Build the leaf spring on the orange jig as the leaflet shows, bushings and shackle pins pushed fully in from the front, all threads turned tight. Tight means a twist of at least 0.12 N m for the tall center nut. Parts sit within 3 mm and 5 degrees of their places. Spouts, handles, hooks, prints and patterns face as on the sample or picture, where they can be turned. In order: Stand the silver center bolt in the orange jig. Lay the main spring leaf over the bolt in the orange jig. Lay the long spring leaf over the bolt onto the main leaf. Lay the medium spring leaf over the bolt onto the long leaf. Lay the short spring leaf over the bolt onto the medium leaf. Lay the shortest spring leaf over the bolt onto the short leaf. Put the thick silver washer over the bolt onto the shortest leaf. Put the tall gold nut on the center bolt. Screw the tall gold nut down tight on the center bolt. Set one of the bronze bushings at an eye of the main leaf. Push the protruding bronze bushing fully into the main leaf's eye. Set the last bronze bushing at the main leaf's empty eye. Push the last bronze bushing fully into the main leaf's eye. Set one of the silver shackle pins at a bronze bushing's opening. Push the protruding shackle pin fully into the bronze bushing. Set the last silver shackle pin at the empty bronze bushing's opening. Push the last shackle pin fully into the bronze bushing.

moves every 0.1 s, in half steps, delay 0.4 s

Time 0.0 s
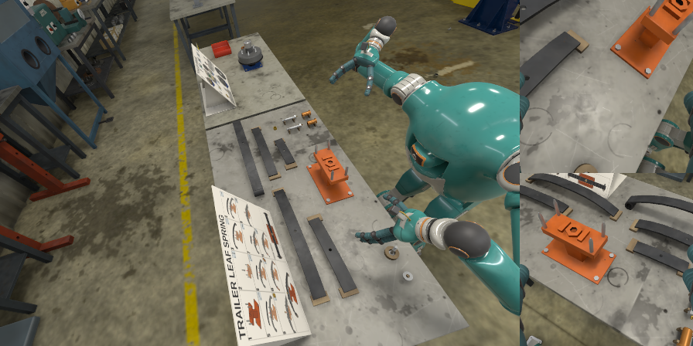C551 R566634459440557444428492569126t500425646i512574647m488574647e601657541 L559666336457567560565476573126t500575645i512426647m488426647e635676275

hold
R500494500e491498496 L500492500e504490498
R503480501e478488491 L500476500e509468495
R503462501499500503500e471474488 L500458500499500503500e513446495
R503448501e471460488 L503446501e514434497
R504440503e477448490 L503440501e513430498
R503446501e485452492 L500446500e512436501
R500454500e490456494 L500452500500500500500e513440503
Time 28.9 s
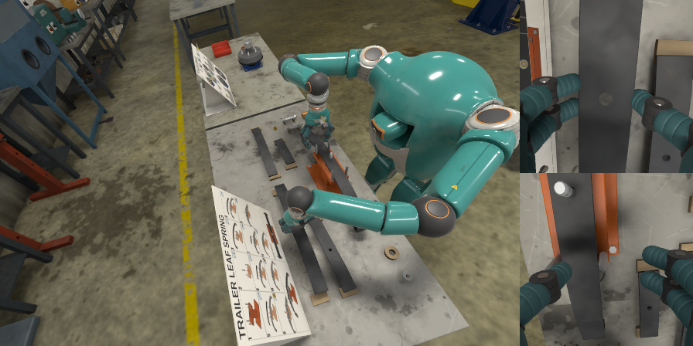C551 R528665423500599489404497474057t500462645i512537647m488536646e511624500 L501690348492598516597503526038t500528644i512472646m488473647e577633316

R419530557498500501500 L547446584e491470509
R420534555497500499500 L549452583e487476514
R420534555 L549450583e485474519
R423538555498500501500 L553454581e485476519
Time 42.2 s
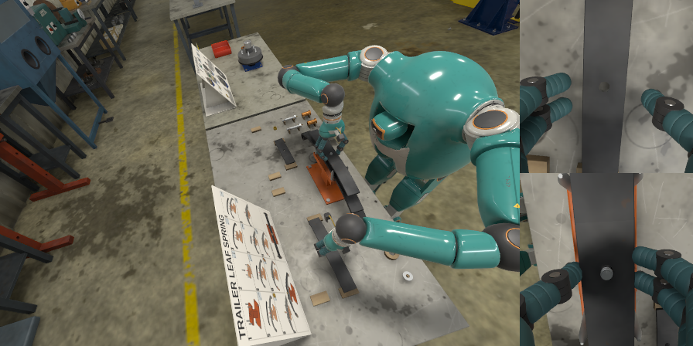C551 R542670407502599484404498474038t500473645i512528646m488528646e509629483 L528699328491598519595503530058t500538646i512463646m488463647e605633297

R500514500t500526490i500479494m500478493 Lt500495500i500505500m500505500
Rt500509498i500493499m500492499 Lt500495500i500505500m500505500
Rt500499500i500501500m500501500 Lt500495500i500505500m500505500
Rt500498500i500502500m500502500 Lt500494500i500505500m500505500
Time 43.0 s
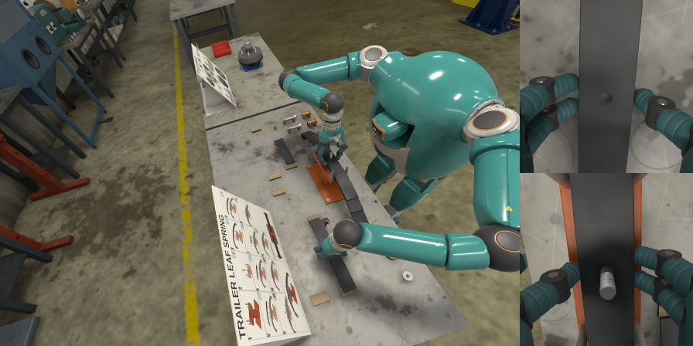C551 R542677407501599484404497474041t500471645i512529647m488529647e509633483 L527707328491598519595503530043t500531646i512470646m488470647e604638298

Rt500496500 Lt500465483i500527490m500528489
Lt500466484m500527490
Li500528491m500528490
hold
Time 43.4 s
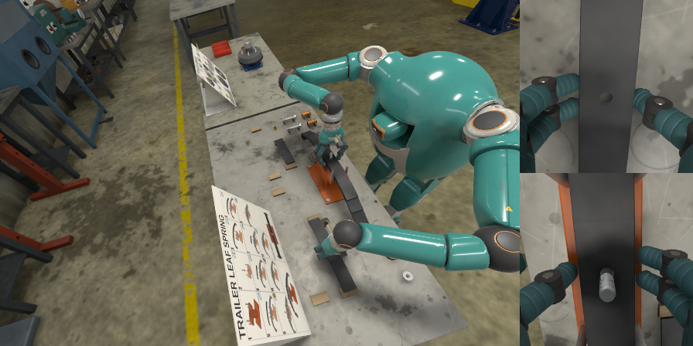C551 R542678407502599484404497474051t500466645i512534646m488534647e509633483 L527707328491598519595503530040t500528646i512472646m488472647e604638298

hold
hold
L500496500
L500494500
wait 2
R500488500t500498500i500502500m500502500 L500484500
R501476502 L500472500
R496460509 L500458504
R488450520 L505444513
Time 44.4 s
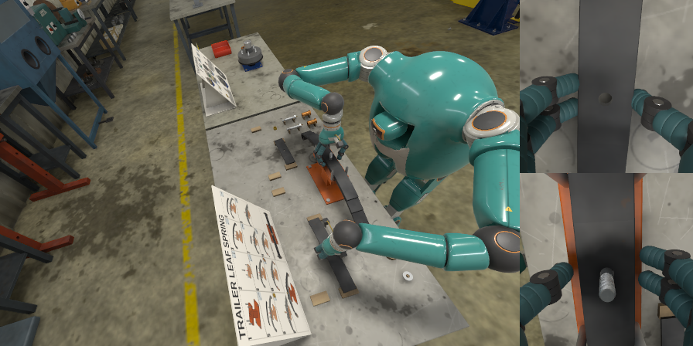C551 R542678407502599484404497474054t500464645i512535646m488535647e509633483 L527707328491598519595503530038t500527645i512472646m488472647e604638298

R468452539 L508432537
R453464558 L511430557
R441484573499498498500 L513432574
R435502579e525496606 L512434579500502500500
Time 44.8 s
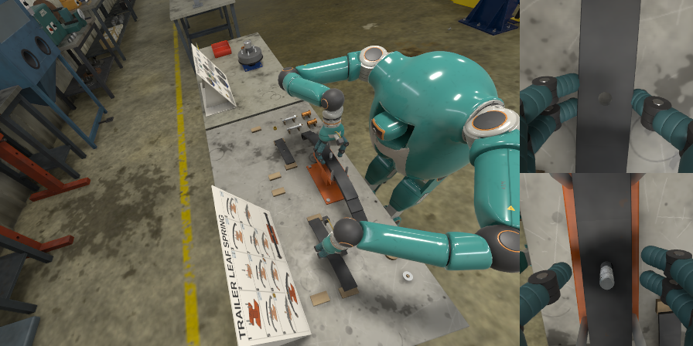C551 R542673408502599484404497474057t500462645i512536646m488536646e509631483 L527703328491598519595503530038t500527645i512472647m488473647e604636298

R429518577498498501500e532498603 L510436585
R430526574498498501500e537500594 L508438586
R432536573 L508440586
R435542570498498501500 L507442588502502499500
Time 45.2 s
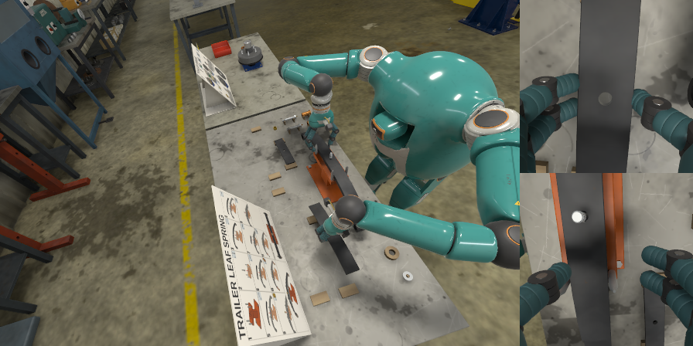C551 R532665419502599484404497473058t500462645i512537646m488536646e511626498 L529689339490598519595503530038t500527645i512472647m488473647e603630298

R436550569498498501500 L508444590
R438556568498498501500 L511448591500502500500t500467485i500528489e452472534
R442560566498498501500 L513452590e452470538
R448564560497496499500 L514458594e450474543
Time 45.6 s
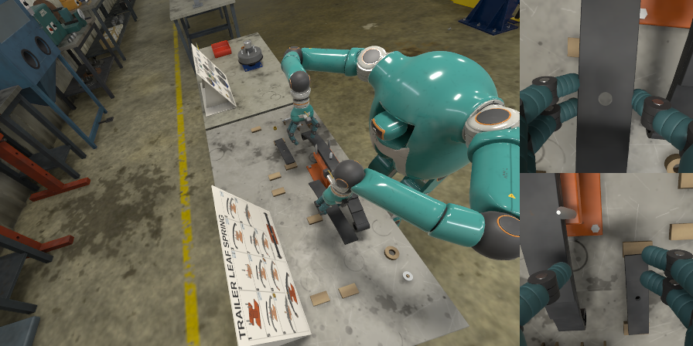C551 R517671434502598482404497472058t500462645i512537646m488536646e518626518 L531676357491598519595503530038t500527645i512472647m488473647e596625301

R457564551 L517464595502502499500e450478548
R467562541498498501500 L520474595e450482551
R481546523 L522484592e454486551
R493530508 L526494586501502502500e459492551
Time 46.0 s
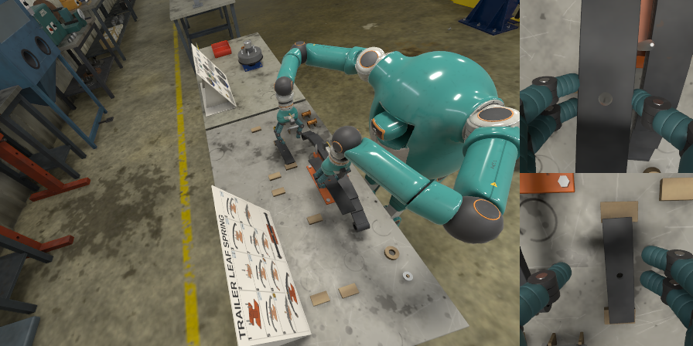C551 R504683448503598481404497471058t500462645i512537646m488536646e526628531 L533666377491598519596503528038t500527645i512472646m488473647e586620309

R500512500 L522502565e471496540
L517514541e481504525
L507514519e492506511
L504514507e496510502
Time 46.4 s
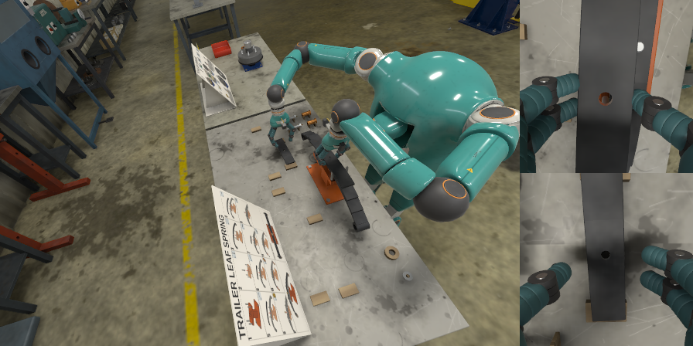C551 R496695457504598479405497469058t500462645i512537646m488536646e529631535 L537661397492598520596502528038t500527645i512472646m488473647e575616319

R500500500 L500508500e499506498
Le501500497
hold
L502494499
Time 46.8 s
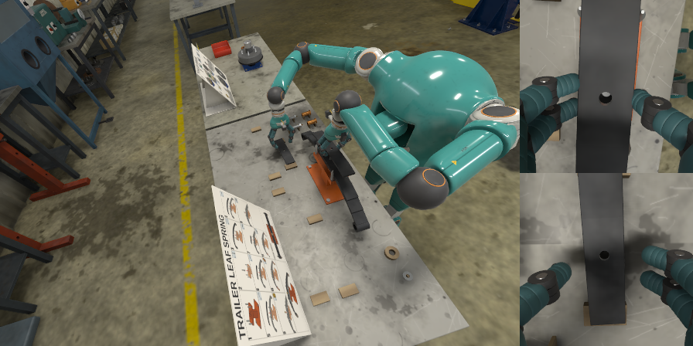C551 R496697457504598479405497469058t500462645i512537646m488536646e529631535 L541664408491598520596503527038t500527645i512472646m488473647e570617326

hold
L502496499502500499500
L499496498504500500500
L500498496509500500500
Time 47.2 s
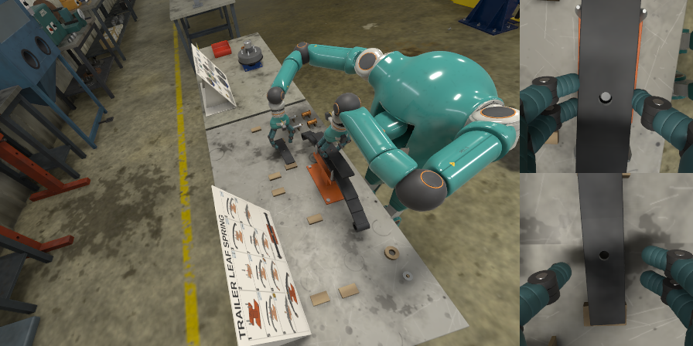C551 R496697457504598479405497469058t500462645i512537646m488536646e529631535 L541666408491598520596503527038t500527645i512472646m488473647e570618326

L500498496512500501500
L501498497510500502500
L502498499507500501500
L502496499
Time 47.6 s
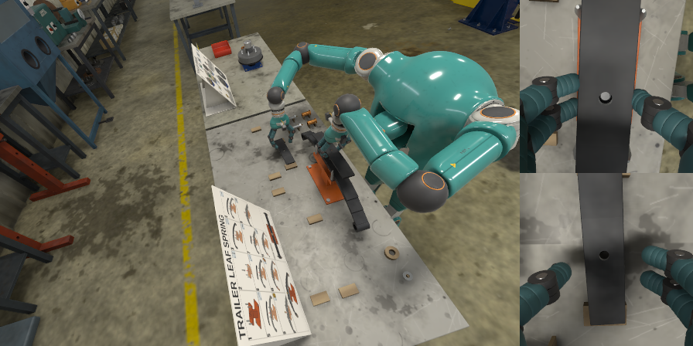C551 R496697457504598479405497469058t500462645i512537646m488536646e529631535 L541666407492597522596502527037t500527645i512472646m488473646e570618325

hold
hold
hold
hold
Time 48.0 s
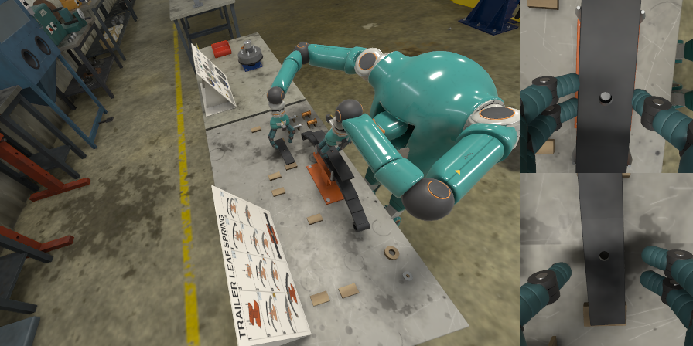C551 R496697456504598479405497469058t500462645i512537646m488536646e529631535 L541666407491595529596501527038t500527645i512472646m488473647e573621321

hold
L500498500
hold
hold
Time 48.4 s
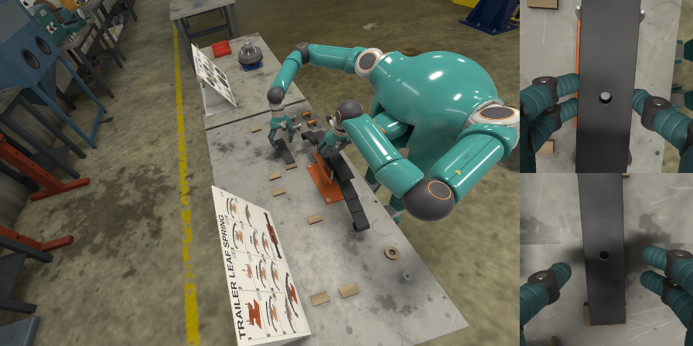C551 R496697457504598479405497469058t500462645i512537646m488536646e529631535 L541666407491595529596501527037t500527645i512472646m488473647e573621321

hold
L502498499503500501500
L502500499
L502504499503500501500
L500504500
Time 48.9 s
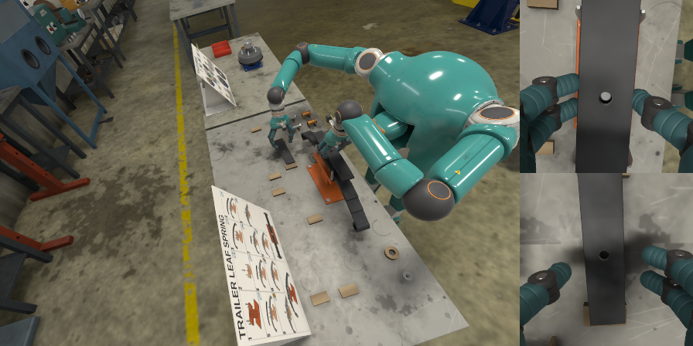C551 R496697457504598479405497469058t500462645i512537646m488536646e529631535 L541666407491595528596501527037t500527645i512472646m488473647e573621321

L500504500
L500504500
hold
hold
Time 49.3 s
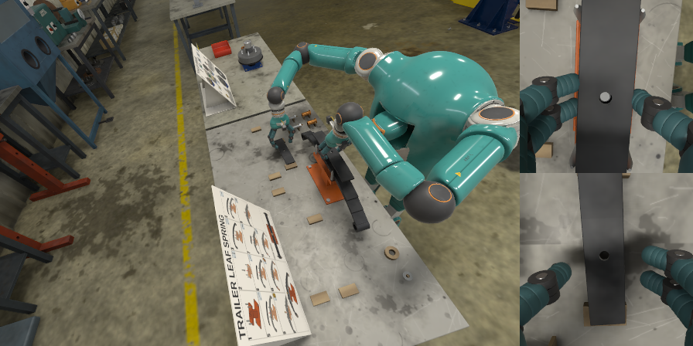C551 R496697456504598479405497469058t500462645i512537646m488536646e529631535 L541668407491595530596501527037t500527645i512472646m488473647e573623320

hold
R502514499 L500504500
R503528496 L500516500
R503540496 L502524499
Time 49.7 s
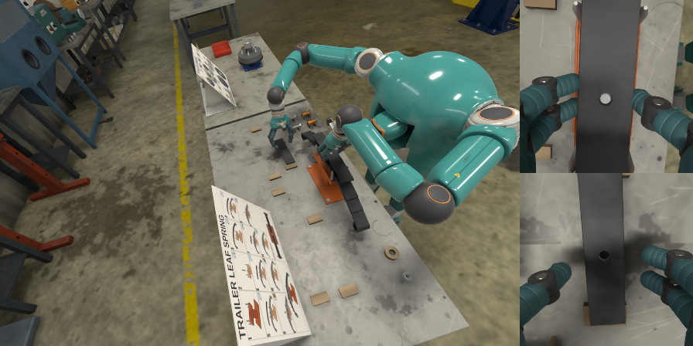C551 R496697457504598479405497469058t500462645i512537646m488536646e529631535 L541669407491595530596501527037t500527645i512472646m488473646e573624320

R503544496 L502524499
R502540499 L500520500
R500528500 L502516499
R500516500 L502510499
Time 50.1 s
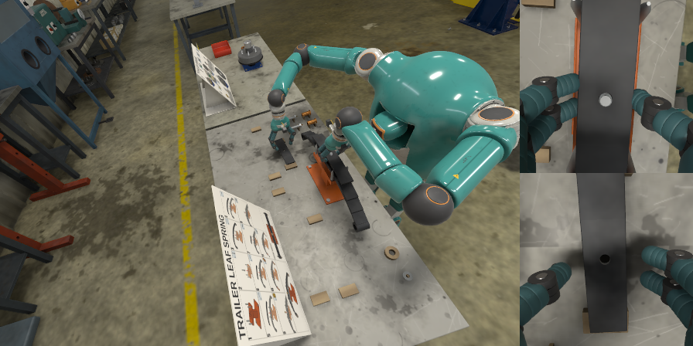C551 R496701456504598479405497469058t500462645i512537646m488536646e529633534 L541672407491595530596501527037t500527645i512472646m488473646e573625320

L502508499
hold
Rt500504500i500496500m500496500 L500510500t500475491i500522492m500521493
Rt500505500i500495500m500495500 Lt500491498i500508498m500508498
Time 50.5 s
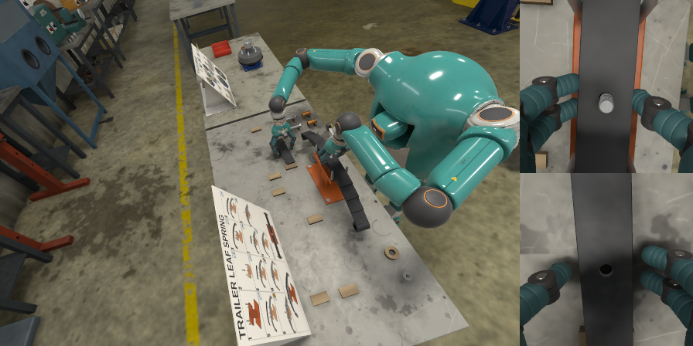C551 R497708456504598479405497469058t500462645i512537646m488536646e529637534 L541675407490595531596501527037t500527645i512472646m488473646e574628320

Ri500495500m500495500 Lt500501500i500499500m500499500
Rt500505500i500495500m500495500 Lt500502500i500498500m500499500
Rt500504500i500495500m500495500 Lt500503500i500497500m500498500
Rt500504500i500495500m500495500 Lt500503500i500496500m500497500
Rt500504500i500495500m500495500 Lt500506500i500494500m500493500
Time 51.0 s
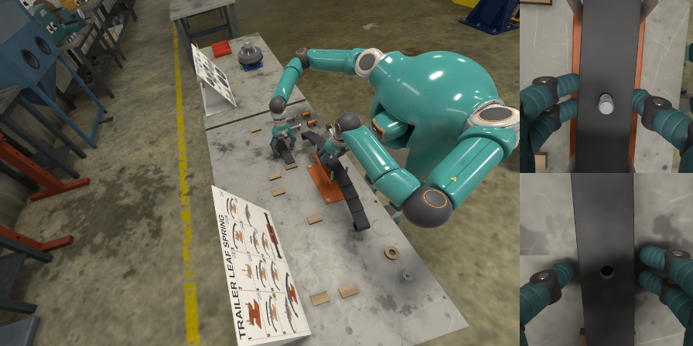C551 R497708456504598479405497469052t500465645i512534646m488534647e529637533 L541676407491595531596501527038t500527645i512472646m488472646e574628320

Rt500500501i500499500m500499500 Li500496500m500495500
Rt500512497i500490498m500490498
Rt500526491i500480494m500480494
Rt500535484i500473490m500473490
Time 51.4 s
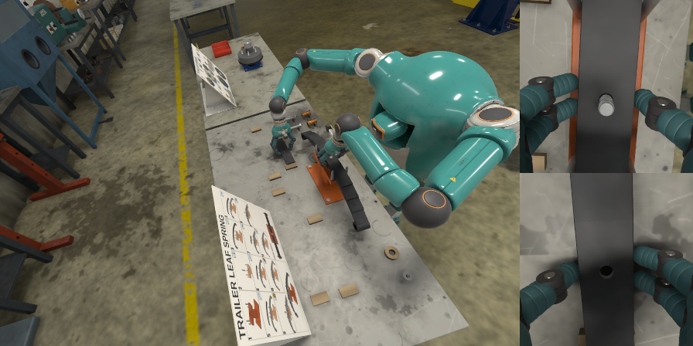C551 R497708456504598479405497469043t500469645i512529647m488529647e529637533 L541677407491595530596501527045t500531645i512469646m488470646e574628320

Rt500533485
Rt500534485i500472490m500472490
hold
hold
R500488500 L500488500
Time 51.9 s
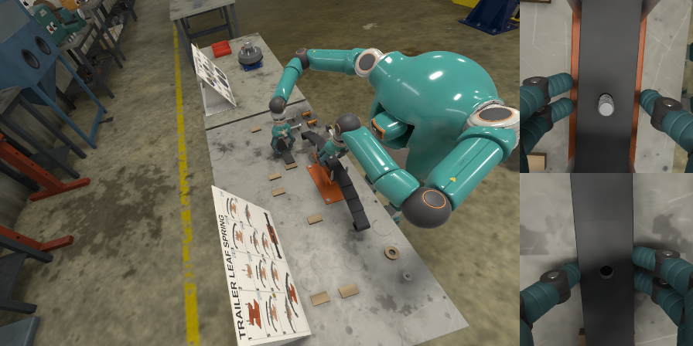C551 R497708456504598479405497469038t500472645i512527646m488527646e529637533 L541677407491595530596501527054t500536645i512465646m488465646e574628320

R502476499 L501472497t500496500i500504500m500504500
R503458492 L504452487500498500500i500505500m500505500
R510444484 L512442471499496498500t500496500i500505500
R523428466 L522444446495486496500t500496500i500505500m500505500
R534422449500502500500 L532456423495476494500t500496500i500504500m500504500e555458449
R540420439 L540476407492470493500m500502500
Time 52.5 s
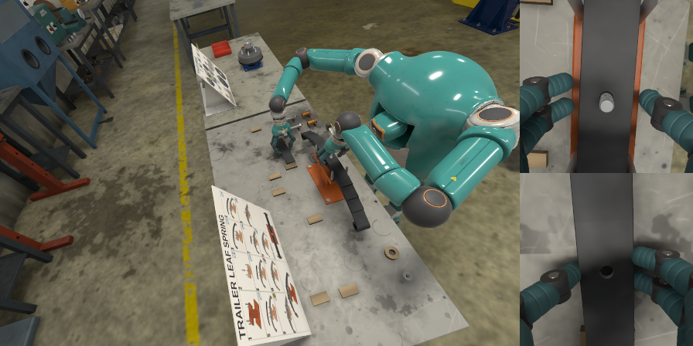C551 R497706456504598479405497469038t500472645i512527646m488527646e529636534 L541674407491595530596501527053t500535645i512466646m488465646e574627320

R540420434500502500500 L542494402492470493500t500488497i500509498m500509498
R540420434e465484450 L543512399493472490500t500498500i500502500m500502500
R540420432500502500500e465480444 L544522401494474492500t500491498i500507498m500508498
R541420432e464480438 L545528403493476495500t500505502i500496501m500497501
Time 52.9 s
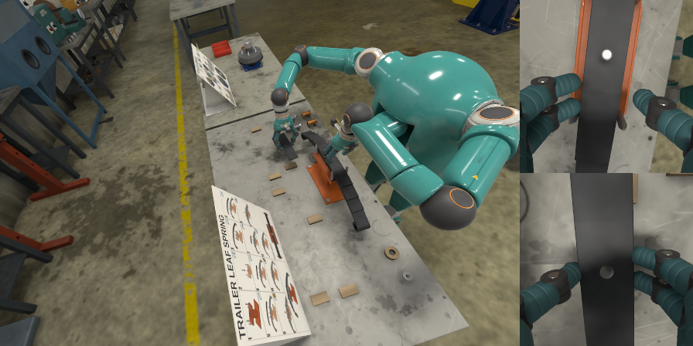C551 R501693449503598479405497470038t500472645i512527646m488527646e527632531 L545663396490596527593499537042t500530645i512472647m488471646e581619313

R544422432499502498500e465480432 L543534404493478495500
R550436431e467482427 L541540405494478492500
R556446431500502500500e471482422 L542538407495478494500
R560468438500502500500e476488427 L542540407493480495500
